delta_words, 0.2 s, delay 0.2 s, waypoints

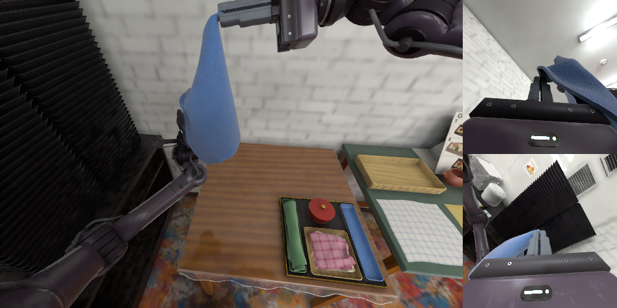R -6 41 336, -99 14 -1, -12 -84 52, 2. L -87 212 414, 28 -96 -5, 44 17 -88, 3. Base. Head 6 44. Camera 1454, 0 70 72, 100 0 0

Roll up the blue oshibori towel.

R right 20 down 18 near 6 tipaway 1 cw 1 tipright 2 open 1 L left 8 down 4 near 4 tipaway 3 ccw 9 tipleft 8 open 1 B500499500
